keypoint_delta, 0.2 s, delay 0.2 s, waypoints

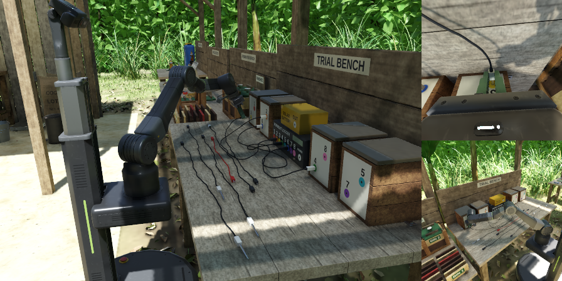R 170 453 1878, 40 91 7, -18 0 98, 12. Base. Camera 512, -1 30 95, 100 3 0

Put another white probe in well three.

R531504505506495514511495490 B500500499
